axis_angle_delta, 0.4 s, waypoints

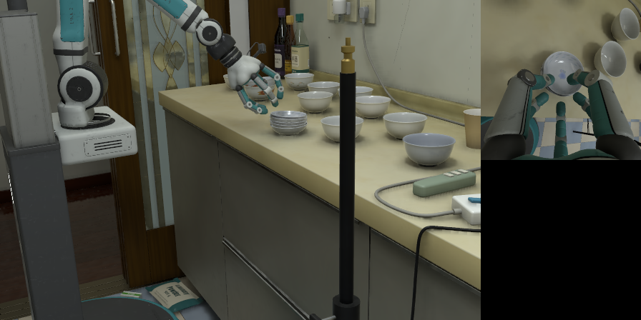R 527 -177 354, 58 -22 -79, -57 -80 -19, 45, tips 0 -30 147, 29 -10 147, 18 25 147, -18 25 146, -29 -9 147. Base. Camera -220 -1626 695, 39 87 -30, 91 -42 -5

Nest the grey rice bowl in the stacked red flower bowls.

position: 0.1 0.0 1.8; rotation: -0.37 -0.93 -0.02 4.7; gripper: 4.5; thumb: 0.0 0.0 0.0; index: 0.0 0.0 0.0; middle: 0.0 0.0 0.0; ring: 0.1 0.0 0.0; little: 0.0 0.0 0.0
